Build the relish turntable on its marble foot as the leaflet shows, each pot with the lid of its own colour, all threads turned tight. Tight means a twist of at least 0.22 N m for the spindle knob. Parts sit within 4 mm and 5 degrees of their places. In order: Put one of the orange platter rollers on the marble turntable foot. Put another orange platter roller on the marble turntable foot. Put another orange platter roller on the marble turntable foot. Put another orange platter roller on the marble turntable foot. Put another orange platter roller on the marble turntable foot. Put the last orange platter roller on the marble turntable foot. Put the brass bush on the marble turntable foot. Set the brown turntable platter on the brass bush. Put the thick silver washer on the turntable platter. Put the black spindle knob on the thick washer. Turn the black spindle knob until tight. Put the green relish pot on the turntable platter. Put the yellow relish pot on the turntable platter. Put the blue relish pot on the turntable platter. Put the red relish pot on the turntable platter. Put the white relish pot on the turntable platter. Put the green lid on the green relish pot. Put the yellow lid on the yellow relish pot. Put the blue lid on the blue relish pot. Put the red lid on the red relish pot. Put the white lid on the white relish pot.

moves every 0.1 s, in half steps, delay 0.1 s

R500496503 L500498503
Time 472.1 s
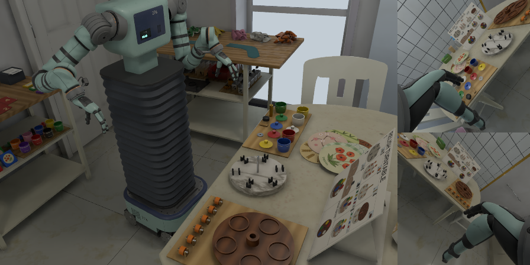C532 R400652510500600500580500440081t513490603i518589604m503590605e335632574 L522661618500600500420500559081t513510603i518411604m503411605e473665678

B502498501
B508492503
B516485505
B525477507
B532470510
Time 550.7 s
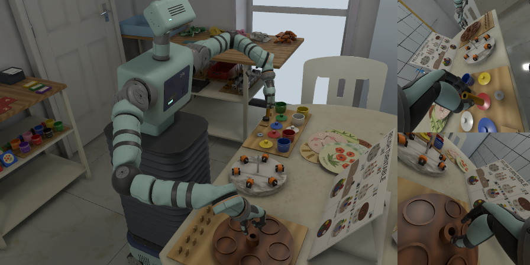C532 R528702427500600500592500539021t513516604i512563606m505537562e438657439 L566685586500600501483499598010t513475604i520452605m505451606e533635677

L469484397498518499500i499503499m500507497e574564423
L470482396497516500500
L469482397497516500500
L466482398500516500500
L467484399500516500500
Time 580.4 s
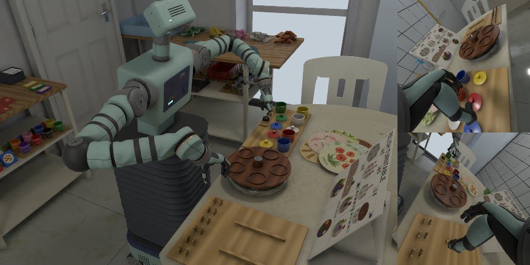C532 R502676458500600500586500550052t513507605i520572605m505572605e411632438 L564695591495600498467500595022t513485591i514436592m505464562e530637679

L522512598504480495500
L518520593504480495500
L513528567502484497500
L507530538503488500500
L501518516503494500500
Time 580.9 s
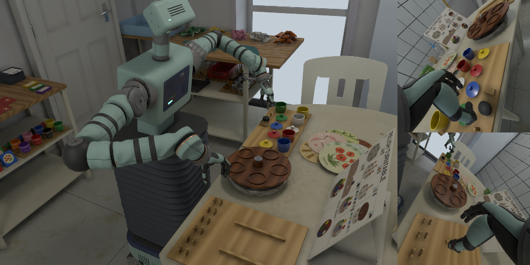C532 R502676458500600500586500550052t513507605i520572605m505572605e411632438 L570700614500600499452501588022t513485591i514436592m505464562e513638688

hold
hold
hold
L499498502
hold
Lt501501503i500497505m500500504
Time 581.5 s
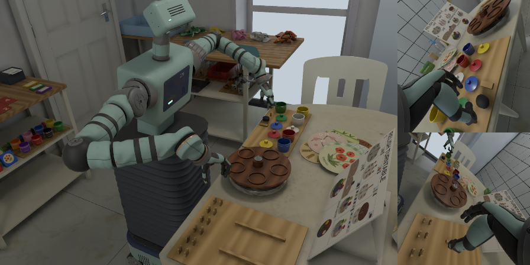C532 R502676458500600500586500550052t513507605i520572605m505572605e411632438 L571702616500600500450500586022t513485591i514436592m505464562e512639688

Lt501508510i501489511m499498518
Lt502517513i503481512m499480535
Lt501522509i505481507m500453537
Lt500517503i505487502m501455523
Lt498509499i504495499m501469507
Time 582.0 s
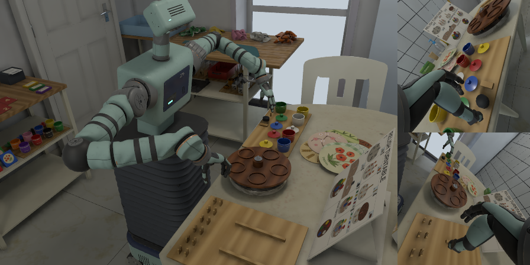C532 R502676458500600500586500550052t513507605i520572605m505572605e411632438 L571702616500600500450500586068t515505605i517414605m504434604e512639688

Lm501484500
hold
Lt499501500
Lt500494501i501500500m500501499
L497504500t500488501i500506500m500508500
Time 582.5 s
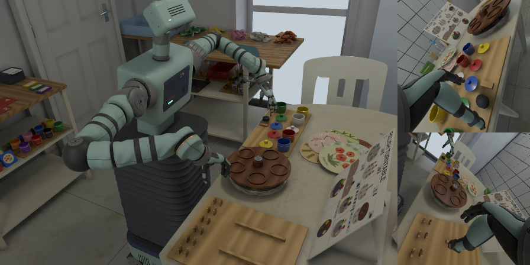C532 R502676458500600500586500550052t513507605i520572605m505572605e411632438 L571702616500600500450500586081t513510603i520415606m505410606e512639688

L497512500t500487501i500509500m500512500
L499516502i500508499m500512500
L499516502t500494499i500508499m500512500
L498516499t500496499i500503500m500506500
L498516499t500498499i500505500m500505500
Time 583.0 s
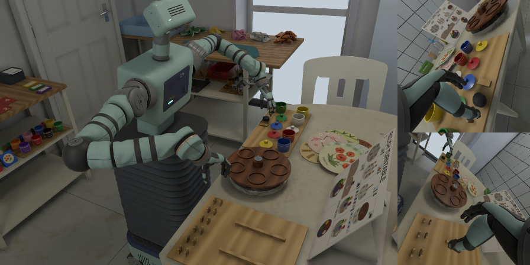C532 R502676458500600500586500550052t513507605i520572605m505572605e411632438 L571707616500600500450500586056t513495605i520427605m505427605e512641688

L499516502t500498500i500504500m500504500
L499514502t500497500m500503500
L497506500t500498500i500501500
L497500500t500494500i500502500m500503500
Lt500498500i500501500m500501500
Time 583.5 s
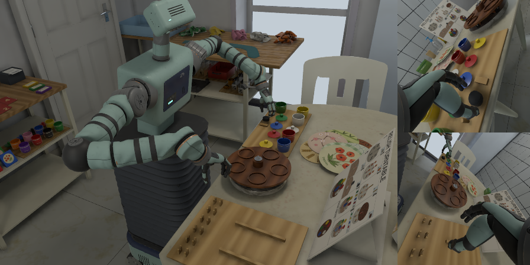C532 R502676458500600500586500550052t513507605i520572605m505572605e411632438 L571711616500600500450500586048t513492605i520431605m505431605e512644687

Lt500497500i500502500m500502500
Lt500501500i500499500m500499500
Li500499500
hold
L498496499
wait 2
L497510500
L497522498
L498526499
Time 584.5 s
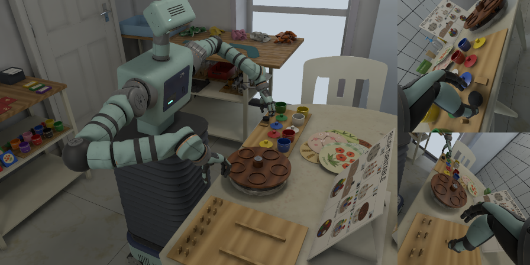C532 R502676458500600500586500550052t513507605i520572605m505572605e411632438 L570712616500600500450500586046t513490605i520431605m505432605e512645687

L500524500
L497514500
hold
hold
hold
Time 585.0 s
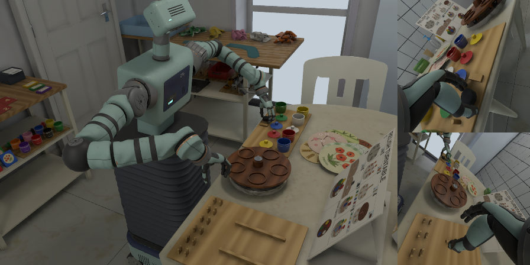C532 R502676458500600500586500550052t513507605i520572605m505572605e411632438 L570717616500600500450500586046t513490605i520431605m505432605e512649686

Lt500495500i500505500m500505500
hold
Li500505500m500505500
Lt500496500i500505500m500505500
Lt500495500i500505500m500505500
Li500505500m500505500
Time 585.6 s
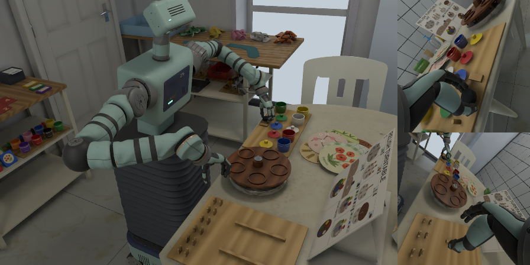C532 R502676458500600500586500550052t513507605i520572605m505572605e411632438 L570717616500600500450500586035t513485605i520437605m505438605e512649686

Lt500495500i500505500m500505500
Lt500499500i500501500m500501500
Lt500491498i500503499m500503498
Lt501484496i499506498m500506497
Lt501480494i499509498m500509497
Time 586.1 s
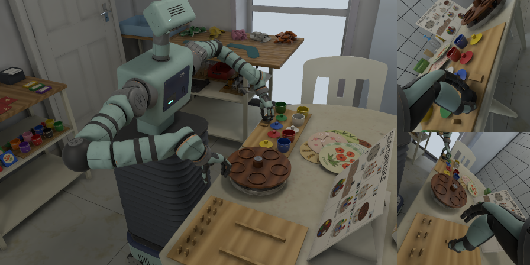C532 R502676458500600500586500550052t513507605i520572605m505572605e411632438 L570717616500600500450500586027t513481605i520441605m505442605e512649686

Li499509498m500509497
L498486499t501481495i499510498m500511497
L498468496500498500500t501482495
L492452477500494500500
L485444447498486499500e519490494
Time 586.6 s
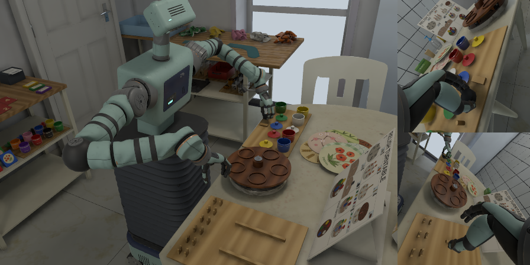C532 R502676458500600500586500550052t513507605i520572605m505572605e411632438 L570713615500600500448500586025t513480604i520442605m506442606e513646686

L479450420500482500500e533516485
L476460405500480500500e550538470
L473470398500478500500e562554456
L473474395497478500500e569570439
L474474397497478500500e572578422
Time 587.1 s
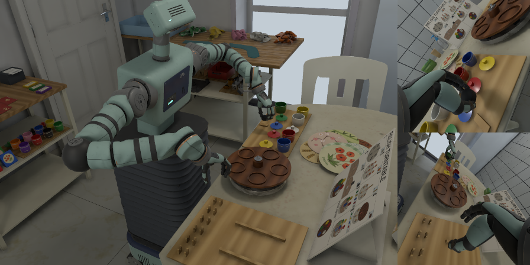C532 R502676458500600500586500550052t513507605i520572605m505572605e411632438 L564702591500600501434499575025t513480604i520442605m506442606e524652680

L474474397497480500500e572578402
L473474395500480500500
L473474395500478500500
L474474397498478499500
L474474397498480499500
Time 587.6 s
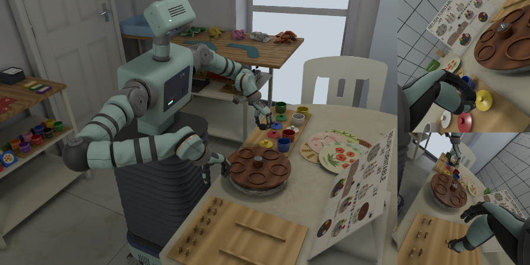C532 R502676458500600500586500550052t513507605i520572605m505572605e411632438 L557696562500600500420500560025t513480604i520442605m506442606e544672651

L474474397500480500500
L473474398500480500500
L473474398498480499500
L473474398498480499500e523456371
L474478401498480499500e532420382
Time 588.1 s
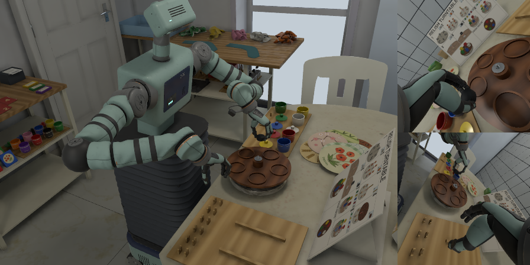C532 R502676458500600500586500550052t513507605i520572605m505572605e411632438 L549691532500600501410500544025t513480604i520442605m506442606e553676610

L476484408497480500500e525408392
L480496426497482500500e510426416
L489512454497486500500e495464449
L494516481499492502500
R499496504 L497508498
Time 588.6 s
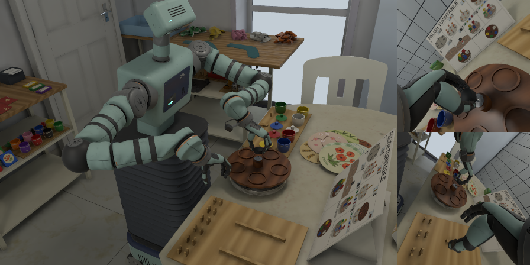C532 R502676457500600500586500550052t513507605i520572605m505572605e411632438 L544691511501600501404501529025t513480604i520442605m506442606e557656584

hold
L500496503497500500500
hold
hold
L499504504
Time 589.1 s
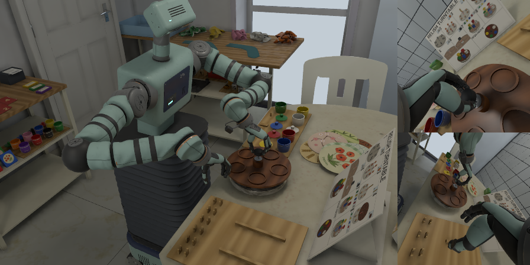C532 R502676458500600500586500550052t513507605i520572605m505572605e411632438 L544691511500600500404500529025t513480604i520442605m506442606e556657584

L499512504
L499514504
L500512503
hold
hold
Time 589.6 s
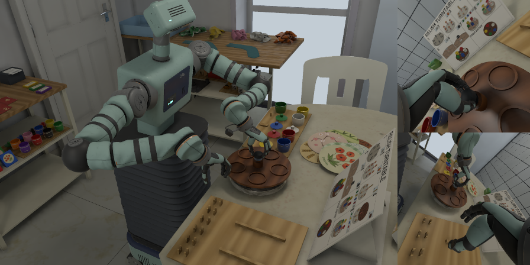C532 R502676458500600500586500550052t513507605i520572605m505572605e411632438 L544695511500600500404500529025t513480605i520443605m506442606e556660584

L500498503
hold
L500498503499504502500t503477493i498510497m499511495
L500498503499526502500t503474491i498512496m499513494
L499498502500550500500t503473490
L498498503500574500500
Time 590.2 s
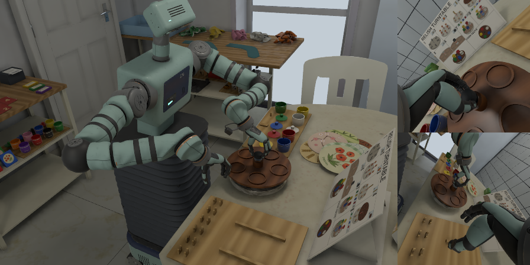C532 R502676458500600500586500550052t513507605i520572605m505572605e411632438 L544695511500600500409500542024t515480605i520444605m505443605e556661587

L498498503500592500500t501473490
L498498503500598500500
L498498503500600500500
L498498503500600500500t499474491
L498498503499600502500
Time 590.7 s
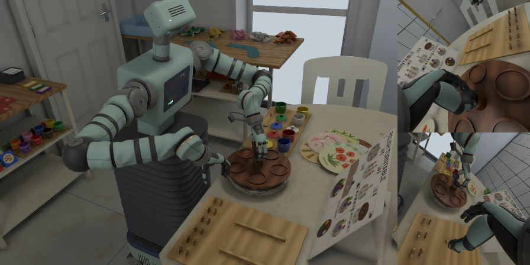C532 R502676458500600500586500550052t513507605i520572605m505572605e411632438 L544695512500600501474499597024t516479604i520443605m505443605e561660603

L498498503500600503500e506490502
L499498504502600501500
L500498503500600500500
L499498502499600502500
L499498504500600500500
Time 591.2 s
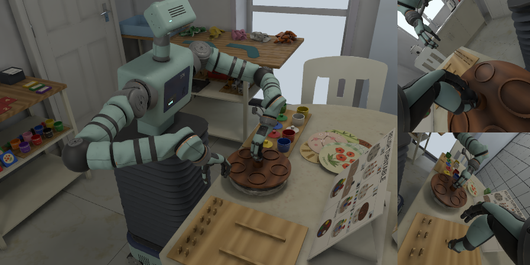C532 R502676458500600500586500550052t513507605i520572605m505572605e410632438 L544695512500600500563500577024t515479604i520443605m505442605e562656602

L499498504500600500500
L498498503500600500500
L499498504501600498500
L499498504501600498500
L499498504501596498500
